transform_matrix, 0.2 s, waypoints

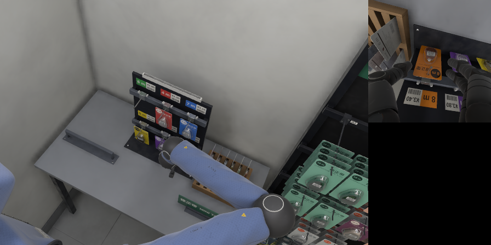R 761 -233 143, 57 1 -82, -14 99 -9, 85, tips 0 -54 177, 15 53 178, -15 53 178. Base. Camera 31 -492 1533, 53 20 -82, 45 -89 8
matrix: -0.812 -0.143 0.566 0.761 -0.167 0.986 0.010 -0.233 -0.559 -0.087 -0.825 0.143; gripper: 0.085; thumb: 0.000 -0.054 0.177; index: 0.015 0.053 0.178; middle: -0.015 0.053 0.178
base: 0.000 0.000 0.000

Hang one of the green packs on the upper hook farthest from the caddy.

matrix: -0.805 -0.196 0.560 0.732 -0.209 0.977 0.041 -0.238 -0.555 -0.084 -0.828 0.149; gripper: 0.086; thumb: 0.000 -0.055 0.177; index: 0.015 0.054 0.178; middle: -0.015 0.054 0.178
